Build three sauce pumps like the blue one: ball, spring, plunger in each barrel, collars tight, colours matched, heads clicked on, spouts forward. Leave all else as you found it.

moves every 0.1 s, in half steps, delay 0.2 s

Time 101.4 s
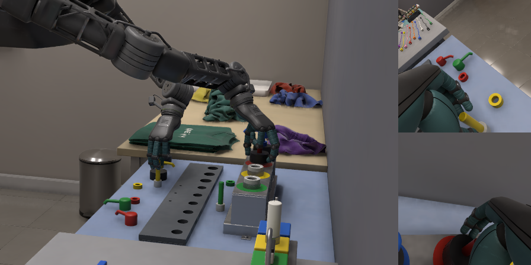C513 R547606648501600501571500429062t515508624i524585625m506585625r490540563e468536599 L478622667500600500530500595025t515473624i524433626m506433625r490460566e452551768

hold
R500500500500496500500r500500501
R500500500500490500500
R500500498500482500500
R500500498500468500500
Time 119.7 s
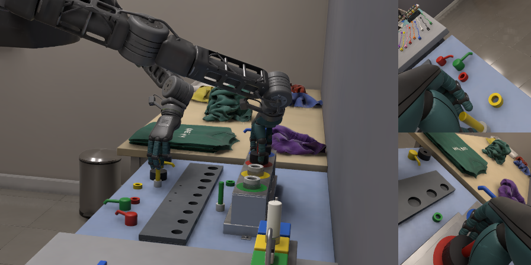C513 R546607648500600501491500600048t515514624i524576626m506577626r490541566e471529603 L478622667501600500530500595025t515473624i524433626m506433625r490460566e452551768

Rt501521496i499492498m500492497r500500498
Rt503538490i498484496m500485494r500500497
Rt504545484i498478494m500479492
Rr500500497e499496518
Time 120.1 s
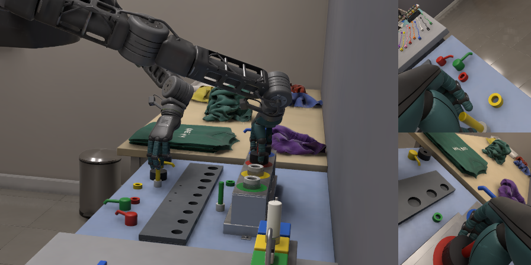C513 R546607648500600501491500600045t515515624i524574625m506575626r490541566e471529603 L478622667500600500530500595025t515473624i524433626m506433625r490460566e452551768

R502498500t504544484i497476494m499477492r500500497
Re499494518
Ri497477493r500501497
Re501504490
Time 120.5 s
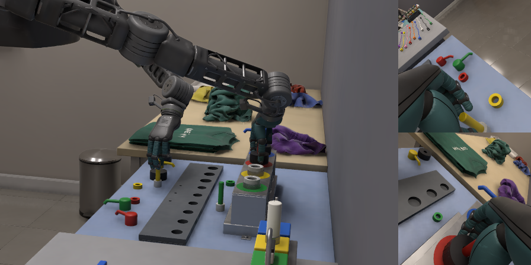C513 R546607648500600501492499600042t515517624i524574625m506575625r490541561e471528606 L478622667500600500530500595025t515473624i524433626m506433625r490460566e452551768

R504500500500504500500e502510466
R504502500500510500500t505545483r500501497e502512444
R504502500500520500500
R502502498500534500500
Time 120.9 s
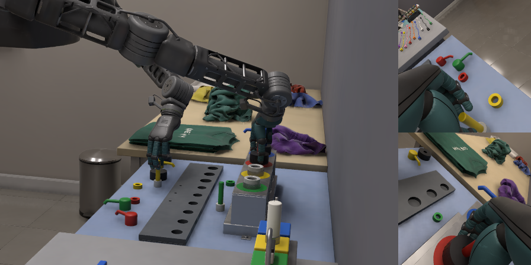C513 R546607648500600500492500600042t515517624i524573625m506574625r490542559e471529604 L478622667500600500530500595025t515473624i524433626m506433625r490460566e452551768

R502502498500552500500
R502504498500564500500
R500502498500564498500
R500502498500560498500
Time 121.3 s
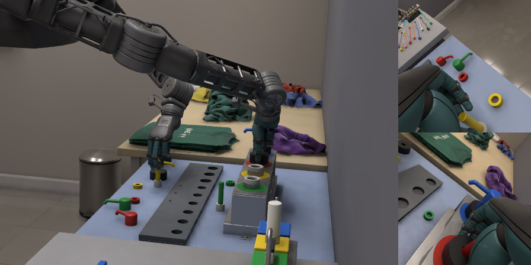C513 R547607648500600500522500598042t517517624i524573625m506574625r490542556e470531580 L478622667500600500530500595025t515473624i524433626m506433625r490460566e452551768

R500504498502558500500t502545483r500501500
R500504498502558500500e496492474
R498504498500558500500e489514481
R498504496500558500500
